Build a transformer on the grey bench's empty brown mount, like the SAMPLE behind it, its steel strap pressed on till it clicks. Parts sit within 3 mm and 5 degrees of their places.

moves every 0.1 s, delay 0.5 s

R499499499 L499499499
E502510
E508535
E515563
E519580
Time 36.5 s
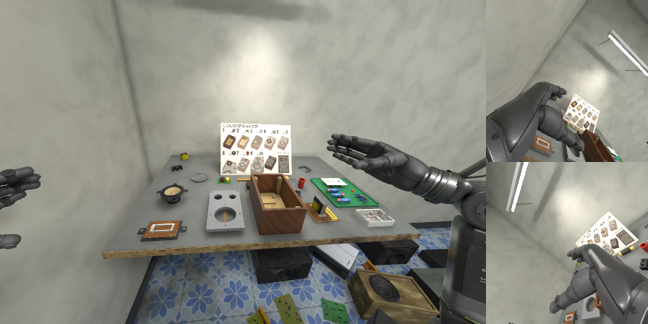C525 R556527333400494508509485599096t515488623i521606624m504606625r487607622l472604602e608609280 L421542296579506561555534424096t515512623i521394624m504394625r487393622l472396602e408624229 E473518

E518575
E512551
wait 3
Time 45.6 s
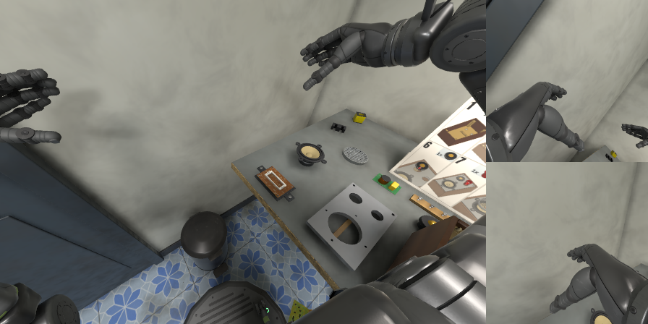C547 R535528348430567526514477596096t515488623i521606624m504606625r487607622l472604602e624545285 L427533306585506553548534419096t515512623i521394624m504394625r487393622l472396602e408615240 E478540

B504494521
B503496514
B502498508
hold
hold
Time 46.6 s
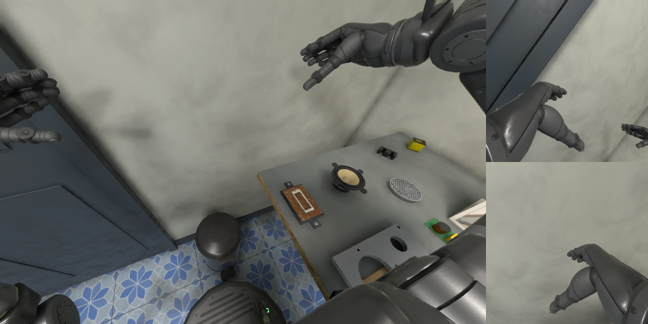C547 R535528348430567526514477596096t515488623i521606624m504606625r487607622l472604602e625545281 L427533306585506553548534419096t515512623i521394624m504394625r487393622l472396602e408615241 E478540

E493499
E472497
E440493
E408489
E385486
E377485
E385487
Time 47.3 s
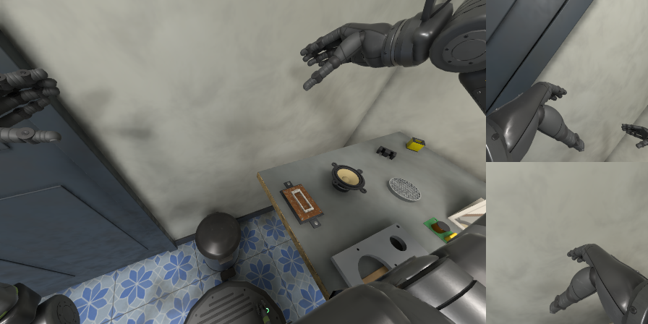C547 R533528348430567525512477597096t515488623i521606624m504606625r487607622l472604602e624545284 L426533305584506554549534420096t515512623i521394624m504394625r487393622l472396602e408615240 E477540

E409490
E444494
hold
hold
hold
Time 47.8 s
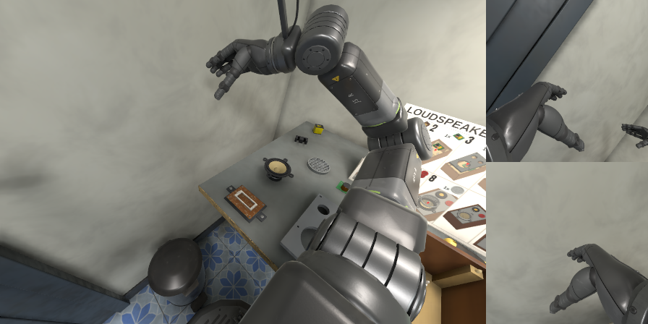C542 R477530350426567491468477592096t515488623i521606624m504606625r487607622l472604602e587547333 L400535263551506586580534450096t515512623i521394624m504394625r487393622l472396602e413617197 E451537

hold
hold
hold
hold
Ri499500500m500493500r500499500
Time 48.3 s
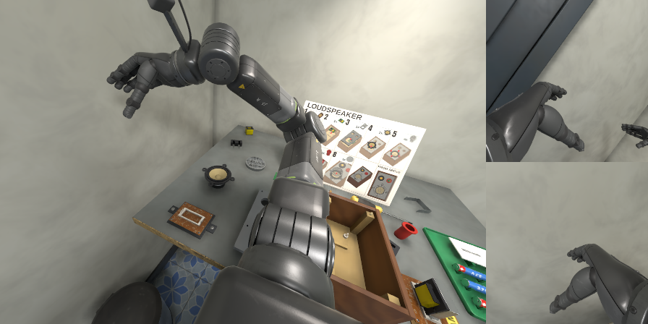C537 R439532337433567468440477577096t515488623i521606624m504606625r487607622l472604602e549548355 L394537230521506598592534478096t515512623i521394624m504394625r487393622l472396602e427618171 E432535

Ri497500500m500467494r500480501l501492504
Ri495500500m501445473r501448487l503463506
Ri495500500m502450457r502438457l507439486
Rm502474462r502460447l506448460
Rm501493479l504475456
Rm500498493r501499488l500497472
Rm500499495r500500498l500500492
Rm500500496r500500498l501500498
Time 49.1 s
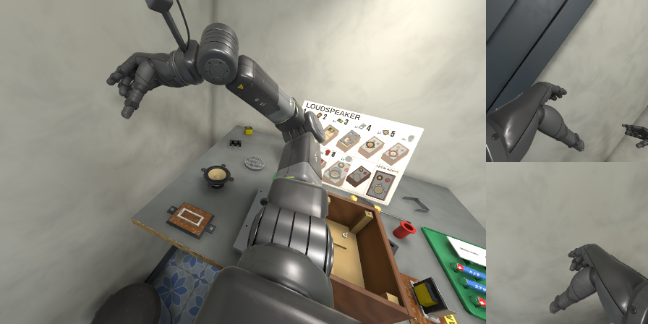C537 R439532337433567468440477577079t515488623i517605624m505559608r488566616l474578609e549548356 L394537230520506598592534479096t515512623i521394624m504394625r487393622l472396602e427619171 E432535

Rr500501497l501500498
Rr500500498l500501497
Ri500498501r500500498
R500499500499500500500t500506502i500490502r500500499
R500500503497500500500t500511501
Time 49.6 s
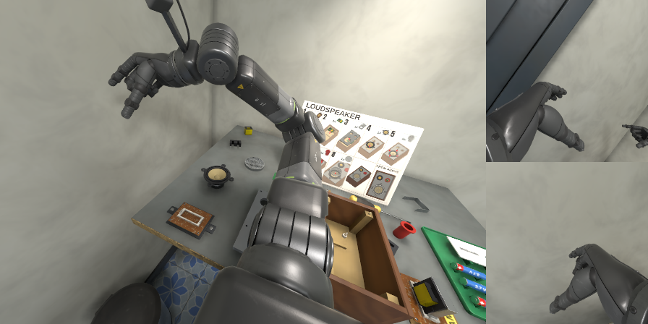C537 R439532337433567468440477577072t515488623i515605624m506543576r490540569l479538562e549548356 L394537230520506598592534479096t515512623i521394624m504394625r487393622l472396602e427619171 E432535

R499502508493500499500t500511501
R498503512489500499500t500504500i500497500
R498505517485501498500i500499500
R498506523482502496500t500514501i500484501m500500498r500500499l500500499
R498508529481502495500t500502500i500499500m500499500r500500501l501500500
R498509533481503494500t501515500i501486500m500500499r500500499l501500499
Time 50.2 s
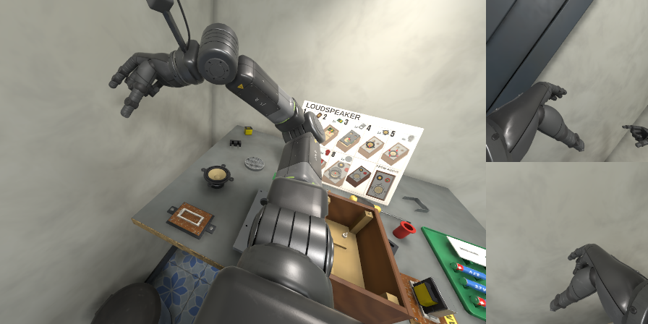C537 R439532337433566467440478577062t515493625i515597626m506544574r490540566l478539559e549549356 L394537230520506598592534479096t515512623i521394624m504394625r487393622l472396602e427619171 E432535

R498511537481504492500t500494499i500508499m500500501r500500501l500500501
R499512540482506491500
R500513544484507489500
R500514546486508488500
R501515549489510487500
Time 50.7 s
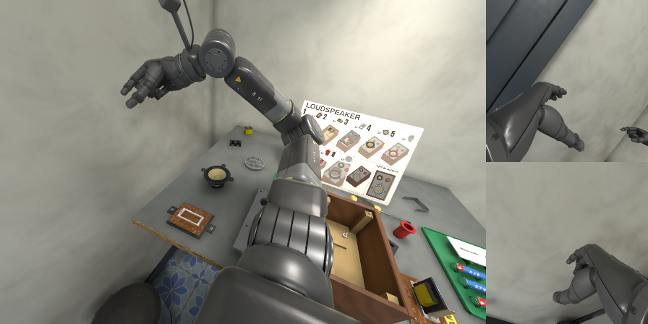C537 R438535348436558450441505581046t515505625i515588626m506543574r490540566l479539559e549551356 L394537230520506598592534479096t515512623i521394624m504394625r487393622l472396602e427619171 E432535

R503515550491511486500
R505516550493513485500
R507516548496514485500e479478499
R508515546499515486500
R510515543501516486500
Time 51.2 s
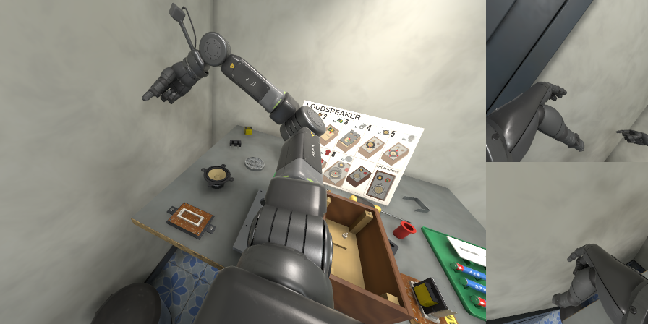C537 R438541368439553441452535580053t515500624i515593626m506544574r490540567l478539560e546544356 L394537230520506598592534479096t515512623i521394624m504394625r487393622l472396602e427618171 E432535

R511514539502517487500
R512513536504517488500
R513513532505517489500
R514512529506517489500
R515512526507517490500
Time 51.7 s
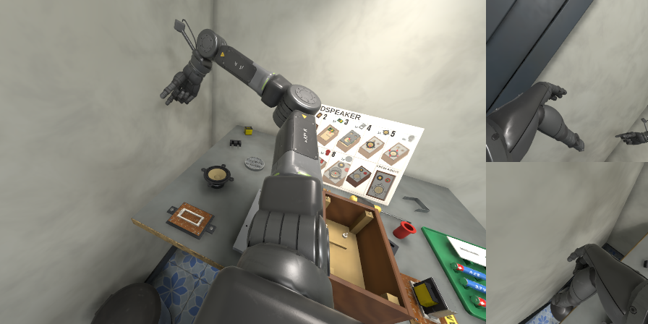C537 R440550393441561448481553583054t515500624i515594626m506544574r490540567l478539560e537532355 L394537229520506598592534479096t515512623i521394624m504394625r487393622l472396602e428619171 E432535

R515511523508518491500
R516511520508518492500
R517511518508518492500
R518511516508518493500e499500500
R519511514509518493500
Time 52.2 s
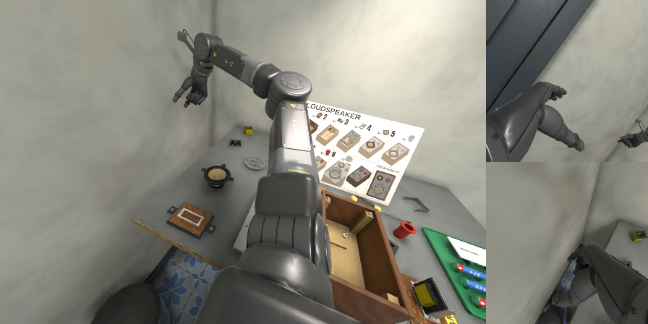C537 R447559413443577471520547586054t515500624i515594626m506544574r490540567l478539560e528525354 L394537229520506598592534479096t515512623i521394624m504394625r487393622l472396602e428618171 E432535

R520512511509518494500
R520511509509518495500
R521511506509519496500
R522510504509519496500
R524511502509519496500
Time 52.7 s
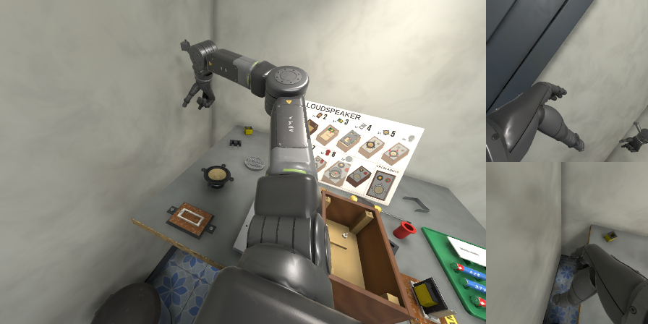C537 R454565424449586496548533581054t515500624i515594626m506544574r490540567l478539560e527524353 L394537229520506598592534479096t515512623i521394624m504394625r487393622l472396602e428618171 E432535

R525511501509518497500
R526512498509519498500
R527512495510519498500e507505502
R529513492510519498500
R531514490510518499500
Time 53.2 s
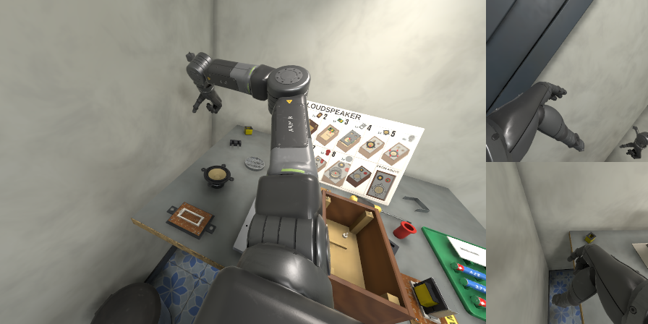C537 R465571430459588524574516565054t515500624i515594626m506544574r490540567l478539560e529523353 L394536229520506598592534479096t515512623i521394624m504394625r487393622l472396602e427618171 E432535

R533515487509518499500
R535516484509518500500
R537519482510519500500
R538523479510518501500
R531524482508514501500
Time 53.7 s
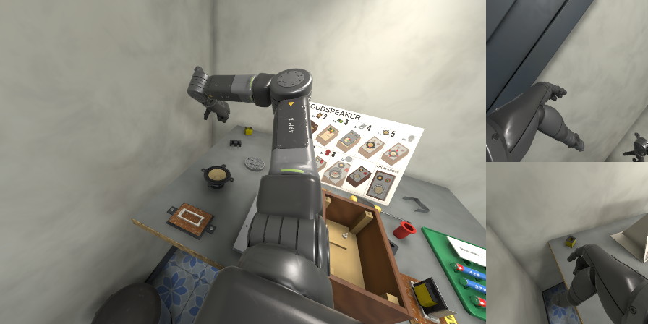C537 R478578430475583549591504540054t515500624i515594626m506544574r490540567l478539560e532525354 L394537230520506598592534479096t515512623i521394624m504394625r487393622l472396602e428619171 E432535

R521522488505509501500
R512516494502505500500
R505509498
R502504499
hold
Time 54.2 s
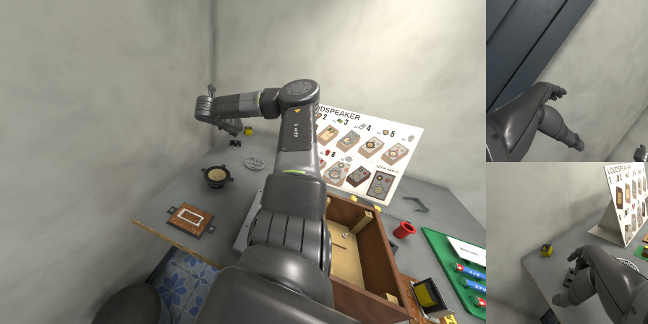C537 R498589422494573568600500508054t515500624i515594626m506544574r490540567l478539560e541531354 L394537230520506598592534479096t515512623i521394624m504394625r487393622l472396602e428619171 E432535

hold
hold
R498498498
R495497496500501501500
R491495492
